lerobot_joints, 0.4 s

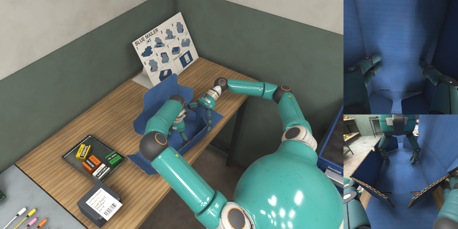R joints 80 74 -44 95 143 -59 18, 536 -115 52, -4 92 -39, 100 4 2, 126, tips 0 -92 134, 12 95 133, -12 89 137. L joints 145 41 -107 86 120 -73 68, 529 6 20, 0 0 -100, -100 -3 0, 81, tips 0 49 146, 12 -50 147, -12 -49 147. Torso joints 341. Base. Camera -53 616 1053, 49 -49 -72, -71 -70 0
{"right_j1.pos": 79.9, "right_j2.pos": 74.1, "right_j3.pos": -44.1, "right_j4.pos": 95.0, "right_j5.pos": 143.3, "right_j6.pos": -59.3, "right_j7.pos": 18.2, "right_grip.pos": 100, "right_thumb_x.pos": 0.0, "right_thumb_y.pos": -92.4, "right_thumb_z.pos": 133.5, "right_index_x.pos": 11.5, "right_index_y.pos": 94.6, "right_index_z.pos": 133.4, "right_middle_x.pos": -11.5, "right_middle_y.pos": 88.8, "right_middle_z.pos": 136.9, "left_j1.pos": 145.1, "left_j2.pos": 40.9, "left_j3.pos": -106.8, "left_j4.pos": 86.3, "left_j5.pos": 120.0, "left_j6.pos": -72.6, "left_j7.pos": 67.7, "left_grip.pos": 65, "left_thumb_x.pos": 0.0, "left_thumb_y.pos": 49.0, "left_thumb_z.pos": 145.8, "left_index_x.pos": 11.5, "left_index_y.pos": -49.6, "left_index_z.pos": 147.1, "left_middle_x.pos": -11.5, "left_middle_y.pos": -49.5, "left_middle_z.pos": 147.1, "t1.pos": 341.0, "forward.pos": 0.0, "left.pos": 0.0, "turn_left.pos": 0.0}

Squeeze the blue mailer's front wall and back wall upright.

{"right_j1.pos": 79.8, "right_j2.pos": 74.0, "right_j3.pos": -44.2, "right_j4.pos": 94.9, "right_j5.pos": 143.1, "right_j6.pos": -59.1, "right_j7.pos": 18.1, "right_grip.pos": 100, "right_thumb_x.pos": 0.0, "right_thumb_y.pos": -87.4, "right_thumb_z.pos": 136.5, "right_index_x.pos": 11.5, "right_index_y.pos": 89.9, "right_index_z.pos": 136.0, "right_middle_x.pos": -11.5, "right_middle_y.pos": 79.0, "right_middle_z.pos": 142.4, "left_j1.pos": 146.1, "left_j2.pos": 41.0, "left_j3.pos": -106.5, "left_j4.pos": 84.5, "left_j5.pos": 122.2, "left_j6.pos": -74.6, "left_j7.pos": 65.8, "left_grip.pos": 63, "left_thumb_x.pos": 0.0, "left_thumb_y.pos": 48.7, "left_thumb_z.pos": 146.1, "left_index_x.pos": 11.5, "left_index_y.pos": -49.0, "left_index_z.pos": 146.8, "left_middle_x.pos": -11.5, "left_middle_y.pos": -48.9, "left_middle_z.pos": 146.8, "t1.pos": 342.3, "forward.pos": 0.1, "left.pos": 0.0, "turn_left.pos": 0.0}
